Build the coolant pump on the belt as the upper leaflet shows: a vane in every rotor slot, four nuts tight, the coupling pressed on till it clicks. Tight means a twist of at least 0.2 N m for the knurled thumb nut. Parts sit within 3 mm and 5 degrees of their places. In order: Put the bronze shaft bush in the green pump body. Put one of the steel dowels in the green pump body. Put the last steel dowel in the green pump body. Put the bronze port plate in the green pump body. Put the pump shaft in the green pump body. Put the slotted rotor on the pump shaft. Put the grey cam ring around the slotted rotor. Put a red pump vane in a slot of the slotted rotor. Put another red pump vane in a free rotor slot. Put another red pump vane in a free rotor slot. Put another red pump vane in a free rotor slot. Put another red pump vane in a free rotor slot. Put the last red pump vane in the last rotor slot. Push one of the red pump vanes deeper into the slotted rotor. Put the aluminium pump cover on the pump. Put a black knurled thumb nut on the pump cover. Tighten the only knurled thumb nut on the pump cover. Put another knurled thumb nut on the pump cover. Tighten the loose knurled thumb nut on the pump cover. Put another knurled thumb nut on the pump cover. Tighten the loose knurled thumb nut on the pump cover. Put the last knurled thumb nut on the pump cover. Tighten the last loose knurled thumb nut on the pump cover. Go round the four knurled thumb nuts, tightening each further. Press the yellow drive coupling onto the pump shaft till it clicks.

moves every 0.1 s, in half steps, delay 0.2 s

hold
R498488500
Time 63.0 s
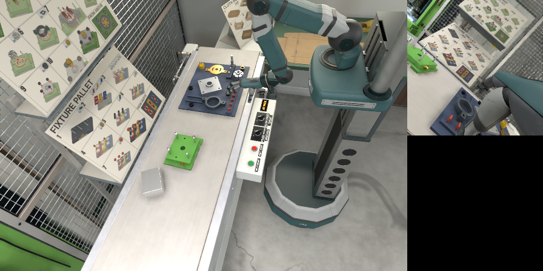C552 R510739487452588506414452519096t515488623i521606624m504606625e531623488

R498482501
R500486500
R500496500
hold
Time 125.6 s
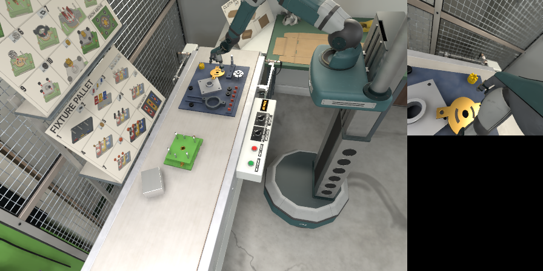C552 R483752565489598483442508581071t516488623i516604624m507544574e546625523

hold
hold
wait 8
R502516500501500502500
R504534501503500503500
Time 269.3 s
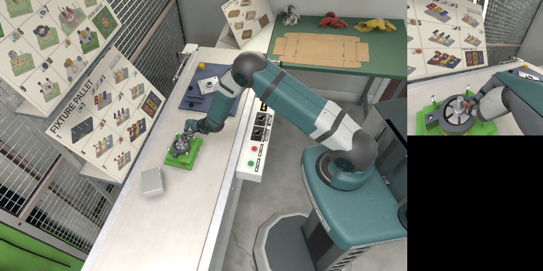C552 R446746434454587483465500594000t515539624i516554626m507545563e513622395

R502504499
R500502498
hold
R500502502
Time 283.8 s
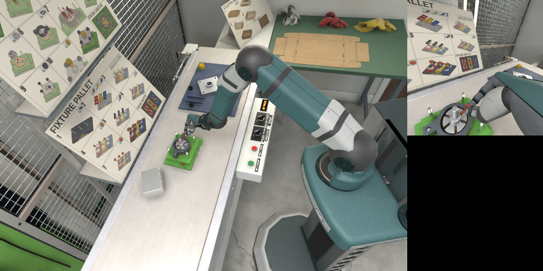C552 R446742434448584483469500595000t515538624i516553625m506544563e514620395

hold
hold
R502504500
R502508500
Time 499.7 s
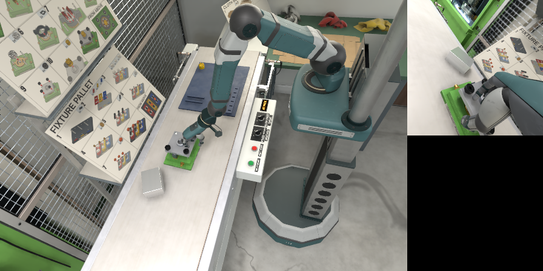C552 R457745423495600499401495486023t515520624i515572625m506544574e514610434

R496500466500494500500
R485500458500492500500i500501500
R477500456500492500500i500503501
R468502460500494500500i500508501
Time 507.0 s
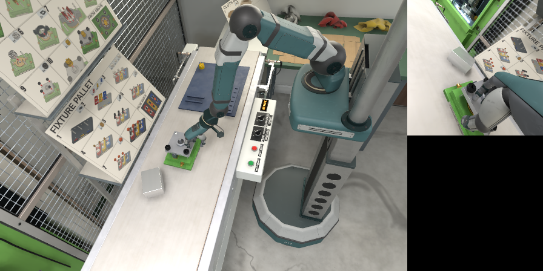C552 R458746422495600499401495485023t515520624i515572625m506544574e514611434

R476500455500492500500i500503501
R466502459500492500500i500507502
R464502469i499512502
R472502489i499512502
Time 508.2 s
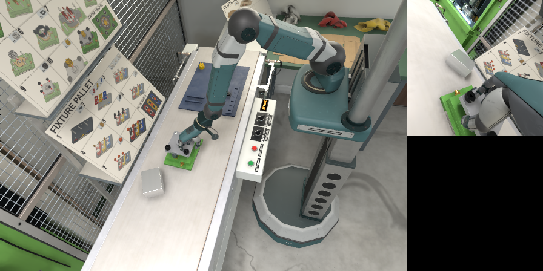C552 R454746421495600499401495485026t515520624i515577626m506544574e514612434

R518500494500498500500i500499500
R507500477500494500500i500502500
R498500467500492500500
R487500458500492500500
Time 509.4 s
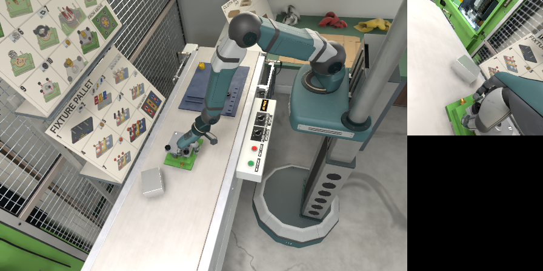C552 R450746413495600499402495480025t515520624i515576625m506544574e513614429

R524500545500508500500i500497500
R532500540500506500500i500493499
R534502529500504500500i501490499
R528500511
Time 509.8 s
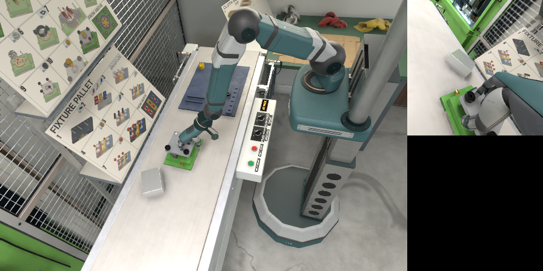C552 R454746421495600499401495486026t515520624i514577626m506544574e514612434

R518500494500498500500i500499500
R507500477500494500500i500502500
R498500467500492498500
R487500458500492498500
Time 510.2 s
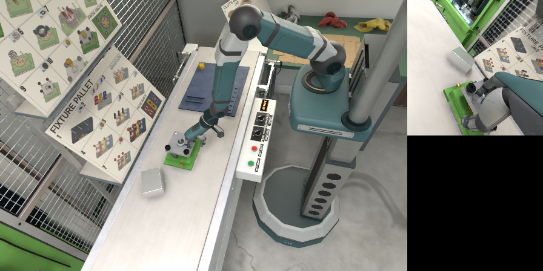C552 R458746421494600499401494485023t515520624i515572625m506544574e514611433

R476500455500492500500
R467502457500492500500i500507501
R464502469i499511502
R472500489i499511502
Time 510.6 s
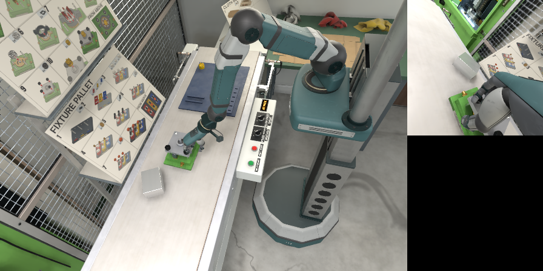C552 R454746413495600499402495479020t515520624i516566624m507544574e514612429

R482498508500502502500i500502500
R495498523500506502500i500499500
R502500533500508500500i500497500
R513500540500508500500
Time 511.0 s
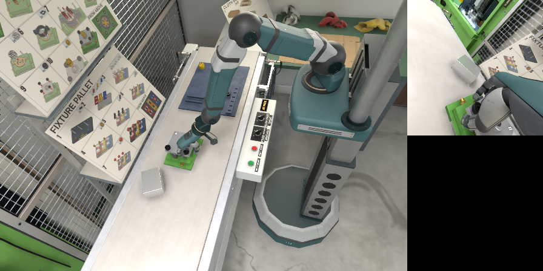C552 R450746413495600499402495480024t515520624i515575625m506544574e513614430

R524500545500508500500
R534500541500508500500i500493499
R536502529i500490499
R526500510i501493499
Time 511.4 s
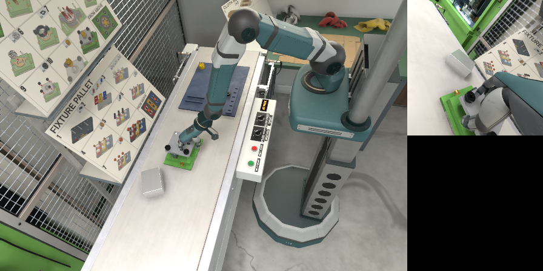C552 R453746420494600499401494485027t515520624i514580626m506544574e513612433

R518500494500498500500i500499500
R507500477500494498500i500501500
R498500467500492498500i500502500
R485500459500492500500
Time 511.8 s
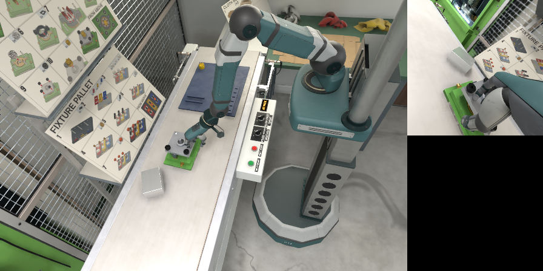C552 R458746421495600499401495485023t515520624i515572625m506544574e514611433

R476500455500492502500
R468502460500492500500i500508502
R466502469i499512502
R477500484i499512502
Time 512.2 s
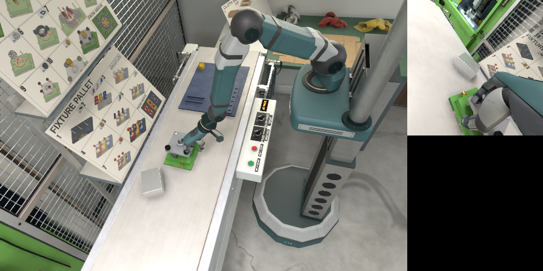C552 R455746414495600499402495480019t515520624i516564623m506544574e514612430

Ri499502500
Ri500498500
hold
R498500500
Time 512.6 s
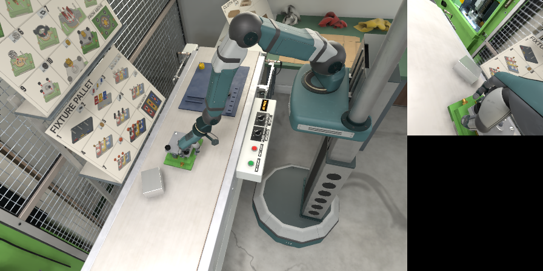C552 R451746411495600499402495478025t515520624i515576626m506544574e514613429

R492500506
R489500514500502500500
R494500525500506500500
R504500536500508500500
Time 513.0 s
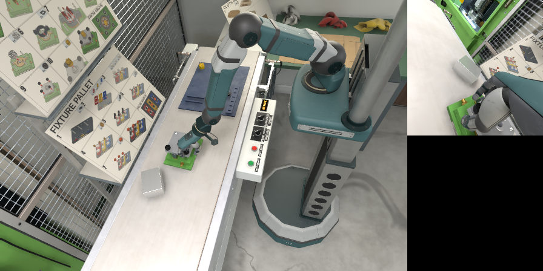C552 R450746412495600499402495479024t515520624i515574626m506544574e513614429

R515500542500508500500
R524500545500508500500
R532500538500506500500i500493499
R532500528500504500500i500490499
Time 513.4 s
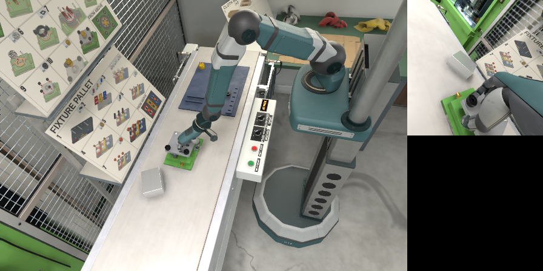C552 R451746418495600499401495484027t515520624i515581626m506544574e513613432

R521500515i500493499
Ri500499500
Ri500501500
hold
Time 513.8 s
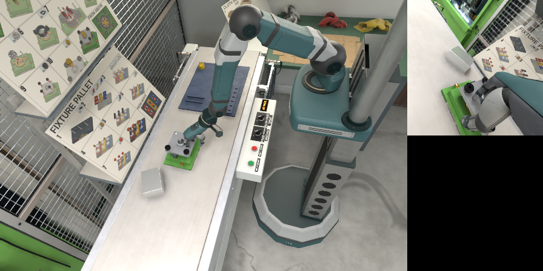C552 R456746423494600499401494487023t515520624i515571625m506544574e514611435

R500498500i500501500
R500488500
R501474502500502500500
R507462514498506500500
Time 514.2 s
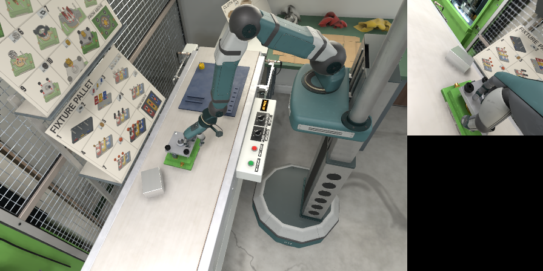C552 R456745423495600499401495486023t515520624i515573625m506544574e514610435

R514460528494512499500
R524472549490522498500
R530486566488530499500
R532496575486534499500
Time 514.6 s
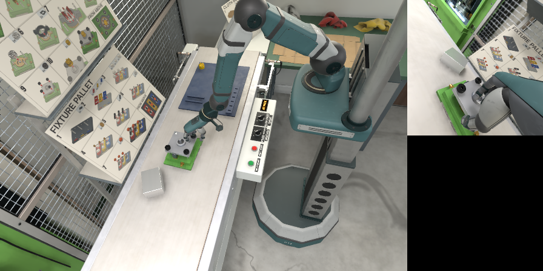C552 R459738428495600496400495496024t515520624i515573625m506544574e519604438

R533500578486534499500
R531502577487534501500
R529502579487536503500
R525502578487536503500
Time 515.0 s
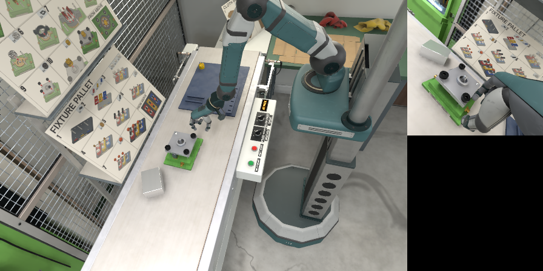C552 R466738443493599488402496521024t515520624i515573625m506544574e520602447

R523500577487534503500
R523500579489534504500
R520500581489534504500
R520502581488536506500
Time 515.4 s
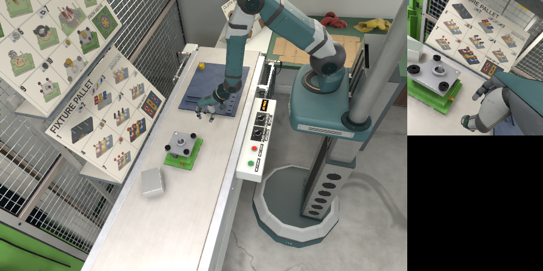C552 R470738456487597481409496542024t515520624i515573625m506544574e521602453

R520502581488536506500
R524500582490534508500
R528500581490534508500
R538502577489536510500
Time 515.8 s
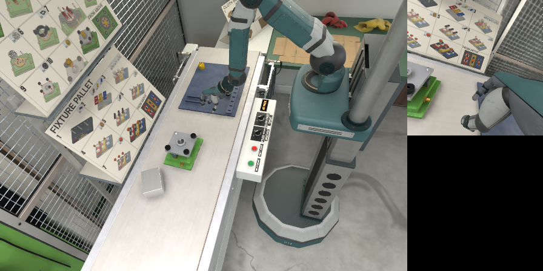C552 R474738474477595477425498566024t515520624i515573625m506544574e523603465

R547502573491536510500
R558504569491534510500
R565506564493534511500
R565516564493534511500
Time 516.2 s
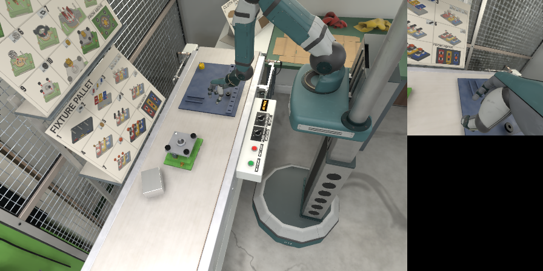C552 R481738487466591477442498581024t515520624i515573625m506544574e525604472

R561526565493536511500
R554536570493536513500
R549544573495534513500
R544550576497534514500
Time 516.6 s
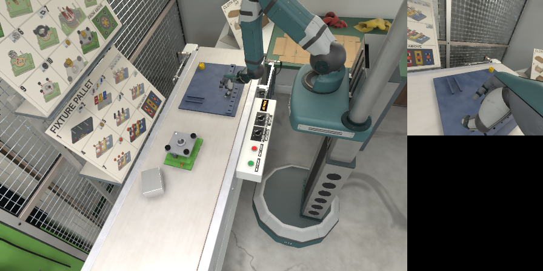C552 R493741500453587483464499593024t515520624i515573625m506544574e527608484

R542550575497532514500
R538544564497528512500
R529532550500520508500
R518518529501512504500
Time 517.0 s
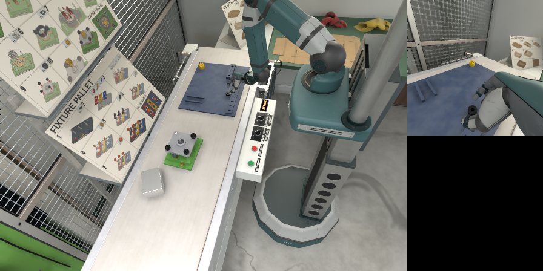C552 R501751515442581492487500599024t515520624i515573625m506544574e529621498

R507506512
hold
hold
R485508501500496500500
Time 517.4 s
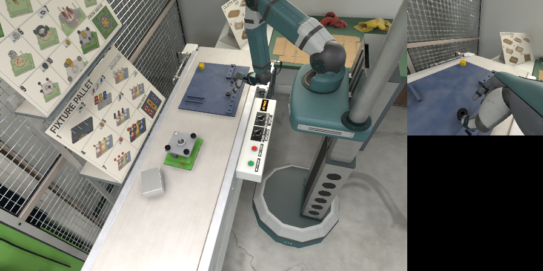C552 R503754520439579496494500600024t515520624i515573625m506544574e531628503

R469516499500494500500t500504500i500496500m500500499
R472530498t500500501i500501500m499500500
R484538498500496500500t500505500i500496500m500500499
R494534499t500499500i500501500m500500501
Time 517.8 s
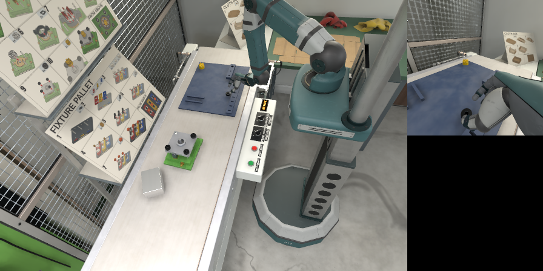C552 R499758520439579495491500600021t515522624i515571625m506544574e529631503

R498524500
R500514500t500498500
hold
hold
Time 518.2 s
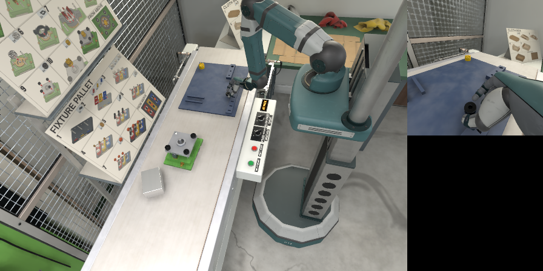C552 R498763520439579494490500600022t515521624i515572625m506544574e527636503

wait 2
Rt500505500i500496500
hold
Rt500505500i500496500
Rt500505500i500496500
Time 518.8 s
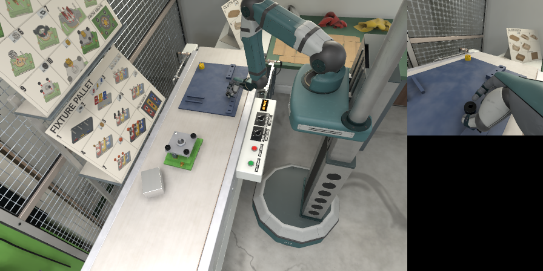C552 R498763520439579494490500600017t515524624i515570625m506544574e527636503

Rt500504500i500496500
Rt500504500i500496500
Rt500499500i500498500
Rt500504499i500496499m500500499
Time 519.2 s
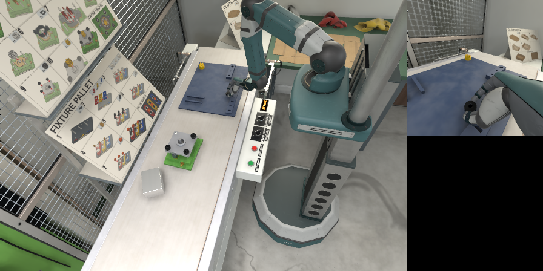C552 R498763520439579494490500600012t515528625i515566626m506544574e527636503

Rt501509497i501491497m500500497
Rt501514496i502488496
Rm500500497
Rm500500497
Rm500500497
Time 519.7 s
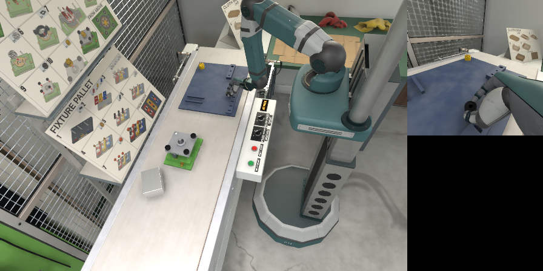C552 R498763520439579494490500600010t515529624i516565625m506544571e527636503

Rm500500497
Ri501489497m500500497
R500496498
R499478498m500500497
R494458492500498500500
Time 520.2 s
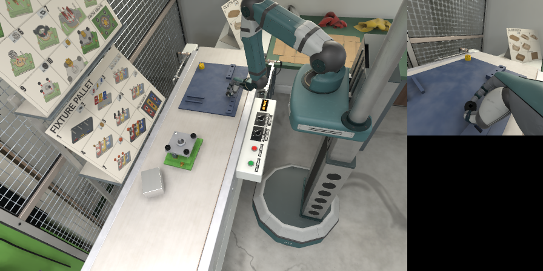C552 R498763520439579494490500600010t515530624i516565625m507544567e527636503

R475444474500490500500m500500497
R458440453500484500500
R444436440500480500500
R439436435500478500500m500501499
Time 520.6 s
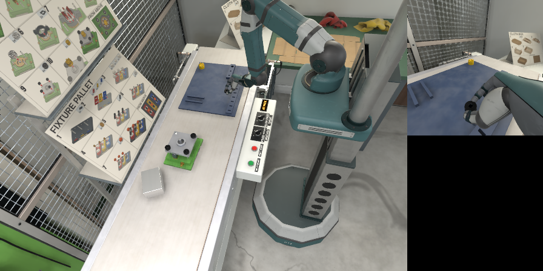C552 R494753515440579491485500599010t515530624i515565625m507544564e526626497

R438442432500478500500
R435450427500476500500
R429462424500476500500
R428474420498476500500
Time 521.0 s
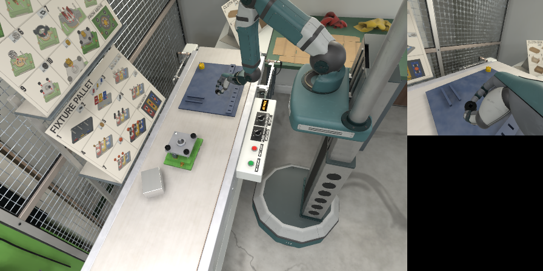C552 R482741501442579482469500595010t515530624i515565625m507545563e524613484

R426486419498476500500
R425492417500476502500
R427498417500476502500
R427500417500476500500
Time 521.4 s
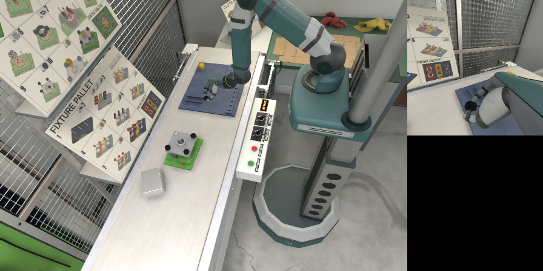C552 R467737485446579471453500588010t515530624i515565625m507545563e520610472

R425502417500478500500
R425502417500478500500
R427502417500480500500
R429504418500480500500
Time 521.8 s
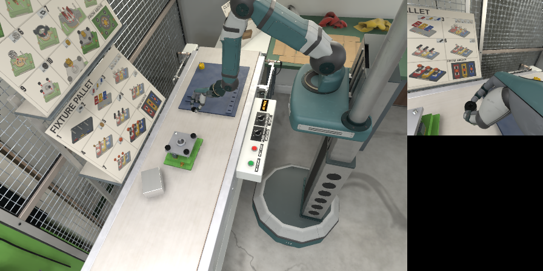C552 R454738470451579464441500581010t515530624i515565625m507545563e516611464

R430506420500482502500
R433508425500484502500
R447516438500488500500
R464518459500492500500
